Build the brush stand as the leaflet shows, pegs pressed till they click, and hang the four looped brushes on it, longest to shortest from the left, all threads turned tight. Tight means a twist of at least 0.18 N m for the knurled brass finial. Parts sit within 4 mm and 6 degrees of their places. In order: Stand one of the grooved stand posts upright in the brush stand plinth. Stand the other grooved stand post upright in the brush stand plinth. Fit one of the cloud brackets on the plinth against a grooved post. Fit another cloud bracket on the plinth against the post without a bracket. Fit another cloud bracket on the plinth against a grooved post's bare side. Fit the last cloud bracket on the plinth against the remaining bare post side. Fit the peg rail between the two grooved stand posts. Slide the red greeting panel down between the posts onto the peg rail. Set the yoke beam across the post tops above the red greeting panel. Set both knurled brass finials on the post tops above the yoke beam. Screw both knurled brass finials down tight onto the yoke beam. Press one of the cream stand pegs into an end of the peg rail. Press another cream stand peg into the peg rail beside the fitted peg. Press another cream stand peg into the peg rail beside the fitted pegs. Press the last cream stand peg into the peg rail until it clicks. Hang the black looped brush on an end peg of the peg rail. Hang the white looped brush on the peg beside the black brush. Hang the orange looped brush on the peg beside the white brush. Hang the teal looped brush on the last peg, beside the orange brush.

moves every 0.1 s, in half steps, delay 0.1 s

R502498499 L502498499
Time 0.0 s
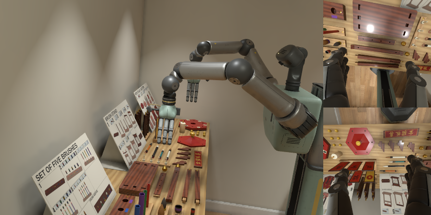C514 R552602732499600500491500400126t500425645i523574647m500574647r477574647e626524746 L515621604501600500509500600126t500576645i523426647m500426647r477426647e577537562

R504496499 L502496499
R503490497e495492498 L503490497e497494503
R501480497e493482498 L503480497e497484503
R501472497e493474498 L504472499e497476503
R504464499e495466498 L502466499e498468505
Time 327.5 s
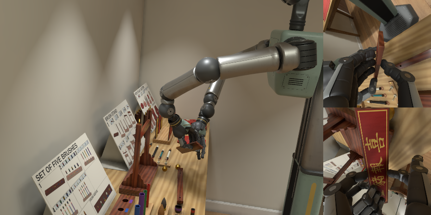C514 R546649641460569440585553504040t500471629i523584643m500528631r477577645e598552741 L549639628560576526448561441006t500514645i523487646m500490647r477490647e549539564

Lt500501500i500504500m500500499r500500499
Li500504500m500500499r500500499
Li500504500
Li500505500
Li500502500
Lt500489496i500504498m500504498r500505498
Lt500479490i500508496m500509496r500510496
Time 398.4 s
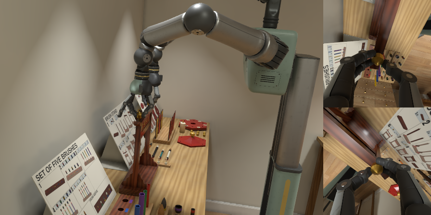C514 R493594643500600500437500578017t500482644i523506646m500516646r477577645e541491694 L485592580500600500600500502016t500518645i523488646m500484646r477422645e532493529

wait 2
L504498500
L504502500
L503504501
L503506503
L503506503
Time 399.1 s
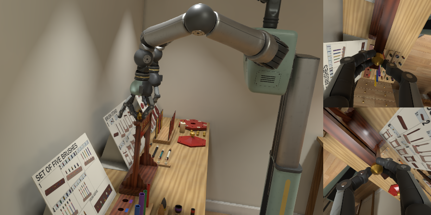C514 R493594643500600500437500578017t500482644i523506646m500516646r477577645e541491694 L485593579500600500600500502016t500518645i523488646m500484646r477422645e532494529

L503504503
L503504501
L504506500
L503496501
L503494501
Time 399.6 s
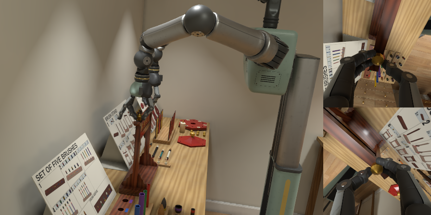C514 R493594643499600500437500578017t500482644i523506646m500516646r477577645e541491694 L485595579500600500600500502015t500518645i523488646m500485646r477422645e532495529

hold
hold
hold
hold
R503494503
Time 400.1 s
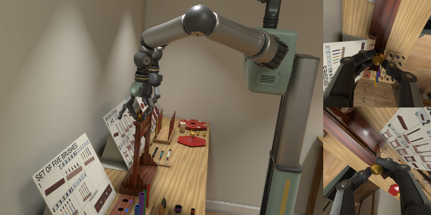C514 R493594643500600500437500578017t500482644i523506646m500516646r477577645e541491694 L485594579500600500600500502015t500518645i523488646m500485646r477422645e532495529

R503492503
R506494504
R508496503
R508498503
hold
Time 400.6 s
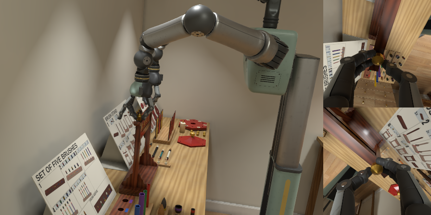C514 R494593643500600500437500578017t500482644i523506646m500516646r477577645e541490694 L485594579500600500600500502015t500518645i523488646m500485646r477422645e532495529

hold
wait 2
R503502501
R503504501
R503504503
R503504503
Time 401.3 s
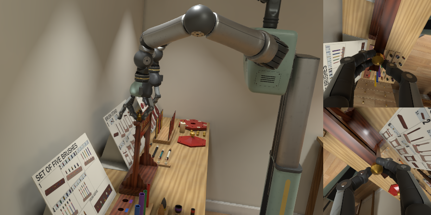C514 R494594643500600500437500578017t500482644i523506646m500516646r477577645e541490694 L485594579500600500600500502015t500518645i523488646m500485646r477422645e532495529

R503498503
hold
hold
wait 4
R505494502
R504492500
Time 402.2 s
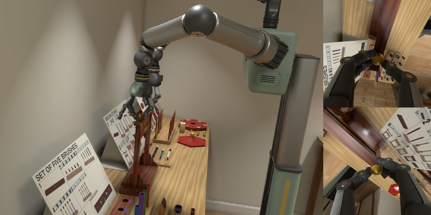C514 R494594643500600500437500578017t500482644i523506646m500516646r477577645e541490694 L485594579500600500600500502015t500518645i523488646m500485646r477422645e532495529

R499494498502500499500
R496496495
hold
R502498499
R503498501
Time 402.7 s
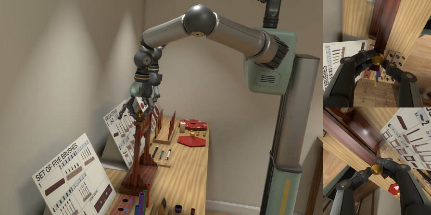C514 R493593642500600501437499578017t500482644i523506646m500516646r477577645e541490692 L485594579500600500600500502015t500518645i523488646m500485646r477422645e532495529

hold
hold
R503500503t500510496i500495498
R503504501
R503504501 Lt500489496i500508497m500509497
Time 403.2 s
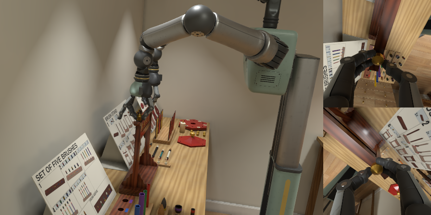C514 R493594642500600501437500578017t500481644i523506646m500516646r477577645e541490692 L485594579500600500600500502015t500518645i523488646m500485646r477422645e532495529

R505504502
R505504502
R503496503
hold
hold
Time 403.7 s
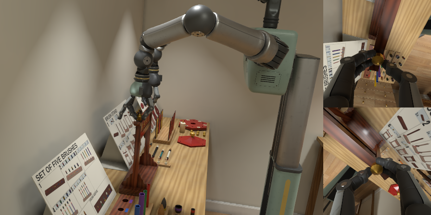C514 R493594642500600501437499578017t500481644i523506646m500516646r477577645e541491692 L485594579500600500600500502015t500518645i523489646m500485646r477422645e532495529

hold
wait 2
R505496502
R505492502
R505494507
R504496509497500499500
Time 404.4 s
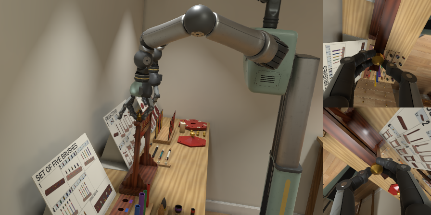C514 R493594642500600501437499578017t500481644i523506646m500516646r477577645e541490692 L485594579500600500600500502015t500518645i523489646m500485646r477422645e532495529

hold
hold
R503498503
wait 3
R503500503
R503502503
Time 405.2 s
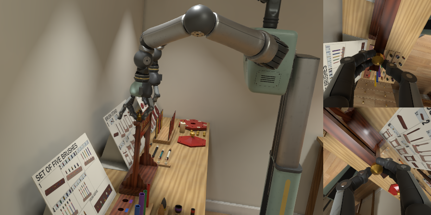C514 R493594643501600500437501578017t500481644i523506646m500516646r477577645e541490694 L485594579500600500600500502015t500518645i523489646m500485646r477422645e532495529

R503504503
R503504501
R504504500
R505498502
hold
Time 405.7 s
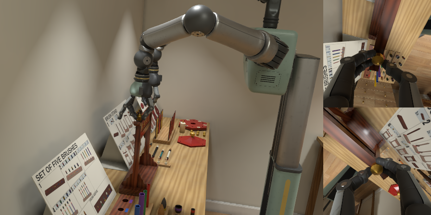C514 R493595643500600500437501578017t500482644i523506646m500516646r477577645e541491693 L485594579500600500600500502015t500518645i523488646m500485646r477422645e532495529

hold
hold
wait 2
R503494501
R503492501t500510497m500486494
R505492496501500502500
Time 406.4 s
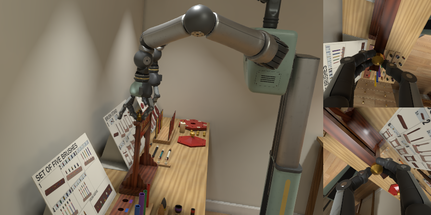C514 R493594643501600500437501578017t500481644i523506646m500516646r477577645e541491694 L485594579500600500600500502015t500518645i523488646m500485646r477422645e532495529

R510496492
R509496495
Lt500488495m500508497
hold
hold
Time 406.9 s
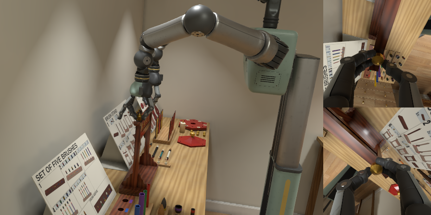C514 R494593642500600500437500578017t500481644i523506646m500515646r477577645e541490693 L485594579500600500600500502015t500518645i523488646m500485646r477422645e532495529

hold
hold
R504500500
R504504500
R503506503
R503504503
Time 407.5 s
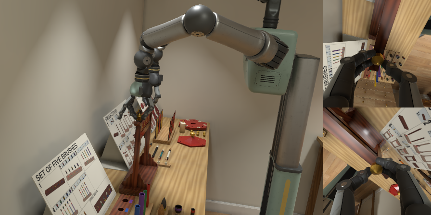C514 R494594642500600500437500578017t500481644i523506646m500515646r477577645e541490693 L485594579500600500600500502015t500518644i523488646m500485646r477422645e532495529

R503504503
R503498503
Ri500497499m500488495
hold
hold
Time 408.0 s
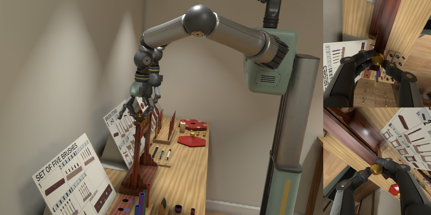C514 R494594642500600500437500578017t500481644i523506646m500515645r477577645e541491693 L485594579500600500600500502015t500518644i523488646m500485646r477422645e532495529

hold
hold
R504496505
R502494506
R500494506
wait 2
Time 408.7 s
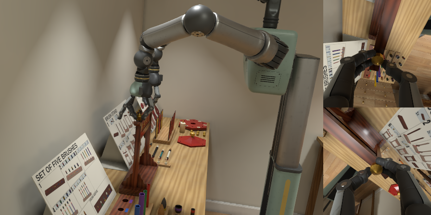C514 R493594642500600500437500578017t500481644i523506646m500515645r477577645e541490693 L485594579500600500600500502015t500518644i523488646m500485646r477422645e532495529

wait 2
R504502500
R504506500
R503506503
R503498503
hold
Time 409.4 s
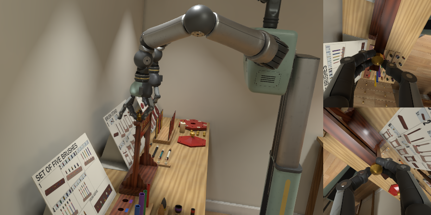C514 R493595642500600500437500578017t500481644i523506646m500515645r477577645e541491693 L485594579500600500600500502015t500518644i523488646m500485646r477422645e532494529

hold
hold
hold
Lt500489496i500509496m500508498
R503498503500506500500m500489496 L503496501500506500500
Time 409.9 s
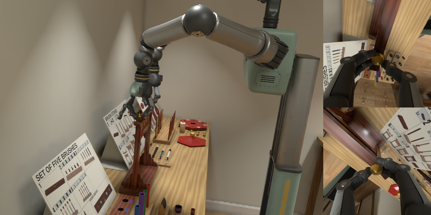C514 R493594642500600500437500578017t500481644i523506646m500515645r477577645e541491693 L485594579500600500600500502015t500518644i523488646m500485646r477422645e532495529

R504498500500542500500t500510497i500497499m500490497 L499496503500542500500t500491496i500508496m500507498
R506498498500586500500t500509497m500491497 L498498505500584500500t500492497i500507497
R507498495500608500500t500508497 L496498506500608500500i500506497m500506498e495482521
R507498495500612500500i500497499 L497498508500614500500t500492497e494492517
R505498496502610499500e495516493 L497496508500612500500m500505498
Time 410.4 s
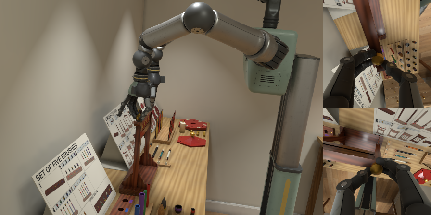C514 R494594641500600500495500600017t500481644i523506647m500516646r477577645e540495695 L484594580501600500582500442016t500518644i523488646m500485646r477422645e531492531

R502498495502610499500e496510489 L499496509500612500500t500493497e494502513
R502498493501614502500t500507498e497506486 L501496508500614500500e492506512
R500500494500612500500e498504488 L504498509500612500500e493502511
R499498496500610500500e498506488 L504498511500610500500e493504511
R499498498500612500500e498504488 L506498511498614501500
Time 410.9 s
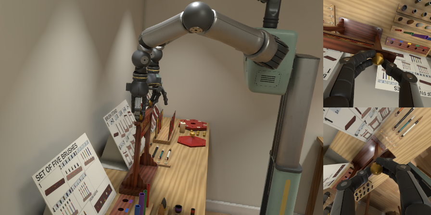C514 R493594640500600500583500555018t500481644i523506647m500516646r477577645e539497694 L483594582501600500491500400016t500518644i523488646m500484646r477422645e531492533

R498500501500612500500e498506488 L508498510500614500500e496504506
R496500501500614500500e498504488 L510498509500614500500e497504503
R496500501500612500500e498506490 L510498505500612500500e498500505
R497498503500612500500e498506490 L510496503500614500500e497500503
R498500505500612500500i500498499m500492497e498502490 L510498503500614500500t500493498i500505498
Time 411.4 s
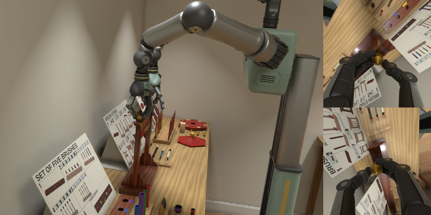C514 R492594639500600500590500455017t500481644i523506647m500515646r477577645e539498693 L485594584501600500409501459016t500518644i523488646m500484646r477422645e530492534

R498500505500612500500e499504492 L511498502500612500500e498504501
R498498507500614500500e499508496 L513496501500614500500e499502498
R499500509500614500500e499506498 L510498498500614500500e499502498
R502500510500610500500e498506501 L507498497498610501500e499502498
R504498509500612500500e498506501 L509498496498614501500
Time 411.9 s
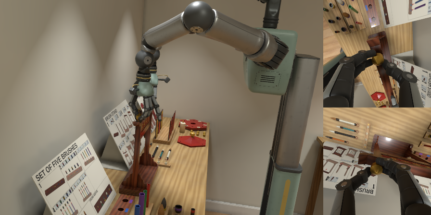C514 R490594641500600500506500400018t500481644i523506646m500516646r477577645e539498692 L487595583501600500419500559016t500518644i523488646m500484646r477422645e531491532

R505498509500612500500e498504501 L509498495500614500500e500504496
R505498509500614500500e500500500 L506496493500614500500
R507500508500612500500e501500502 L503498492500612500500e500504496
R509498507500614500500e499504503 L502496493500614500500
R509498507500612500500e499506503 L500498494500614500500e500496504
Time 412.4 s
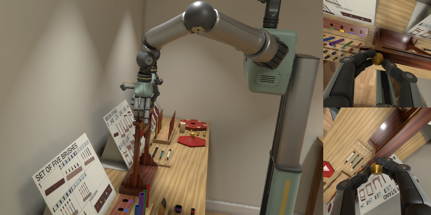C514 R491594642500600500416500445018t500481644i523506646m500516646r477577645e539498694 L488595581501600500511500599016t500518644i523488646m500484646r477422645e532491530

R508500505500604500500t500506498i500498499m500493498e497514503 L498498494500606500500t500494498i500504498m500504499
R506498504500570500500t500502499i500499500m500497499 L499498496500572500500t500498499i500502499m500502499
R503498503500522500500t500499500i500501500m500501500 L501494502501522502500t500501500i500499500m500499500
R503494501500484500500 L505492502501482502500
R502490499500456500500t500499500i500501500m500501500 L506488504500456500500t500501500i500499500m500499500
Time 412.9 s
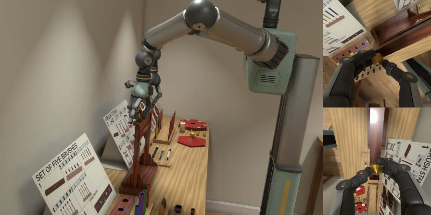C514 R492594643500600500400500501020t500480644i523507647m500517646r477577645e539500696 L487594580500600500566499575018t500519645i523487646m500483646r477422645e532489531

R501488497500426500500t500499500i500501500m500501500 L505488507500426500500t500501500i500499500m500499500
R500488500498404501500t500497500i500503500m500502500r500502499e506470481 L503488507498404501500t500503500i500497500m500497500
R499488498498392501500t500493500i500510500m500507500r500508496 L504490509500392500500t500507500i500492500m500494500r500493496
R499490498498390501500t500491500i500515499m500509500r500516491 L504490509500390500500i500491500r500486492
R501494497500390500500t500494500i500515500m500507500r500515492 L503492507500390500500t500504500r500483490
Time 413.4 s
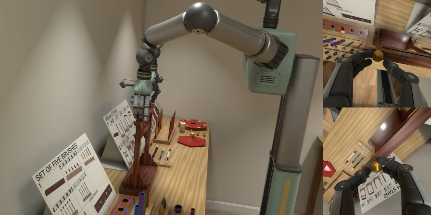C514 R491592642500600500429500429029t500475645i523513647m500521646r477581643e540493693 L487592582500600500492500600026t500523645i523482646m500479646r477420644e532492529

R500496496500390500500t500498500i500509500m500502500r500516490e508470471 L503496507500388500500t500501500m500498500r500487491e492514507
R502498495498388501500t500502500m500499500r500511492 L501498508500388500500r500488491e492512507
R505498496498390501500t500503500r500508494 L498498507500392500500r500491493e492500514
R507498497500388500500e504490481 L498500505500388500500
R506498498500390500500r500503498e500498489 L496496506500388500500e495508510
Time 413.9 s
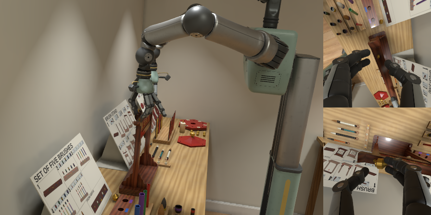C514 R491591640500600500525500403035t500473645i523524647m500525646r477601631e543485687 L486591583500600500410500544032t500526645i523476646m500477646r477399631e531495530

R507500497498392501500m500499500e499500492 L497498503500390500500r500499499e494498513
R508500499498388501500e500498494 L497498503498388501500
R509498501498388501500m500499500r500501499e500500496 L498498501498388501500e495504508
R511498500500390500500r500502498e502500495 L497498499500390500500e497498508
R511498500500390500500e500500496 L497496499501390502500
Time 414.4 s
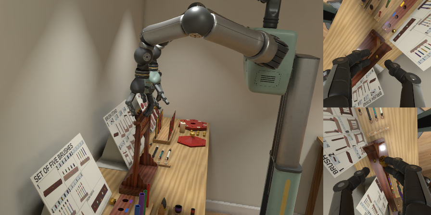C514 R492591640500600500596500471033t500474645i523524647m500525646r477601631e544483686 L485591583501600500416500445032t500526645i523476646m500477646r477398629e530496531

R510498503498388501500e500502500 L499498498501388502500e496506500
R508498505498390501500e499502503 L500500496500390500500e498500505
R508498505498390501500e500500500 L499498496500390500500
R509498507500388500500e500500500 L501496497500390500500e499502503
R507498508500388500500e499504503 L504498494500388500500e500498500
